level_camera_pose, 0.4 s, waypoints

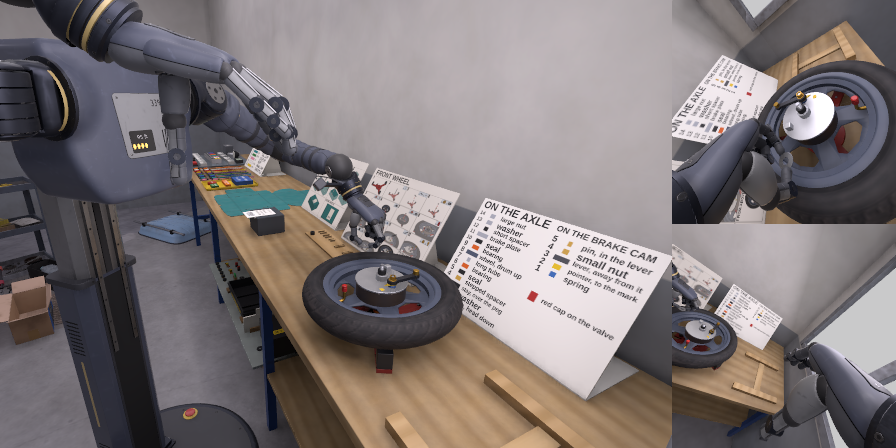R -108 64 382, 25 97 7, 93 -26 27, 96, tips 15 -11 124, 21 103 125, 4 105 126, -13 105 122, -28 103 103. L 85 372 867, 1 100 -2, -78 2 62, 10, tips 17 -28 107, 18 -63 108, 6 -43 68, -10 -41 61, -21 -40 55. Base. Camera 523, 1 34 94, 100 -2 0
R473516346525597507593474527096t500500500i500500500m500500500r500500500l500500500 L521593467501600498422502562010t500500500i500500500m500500500r500500500l500500500 B500500500

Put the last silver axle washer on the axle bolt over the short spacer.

R473516345525597507593474527096i500502500m501500500r500501500 L531591447502600498420503559000t500497498i501505498m500499499r500500499l500500499
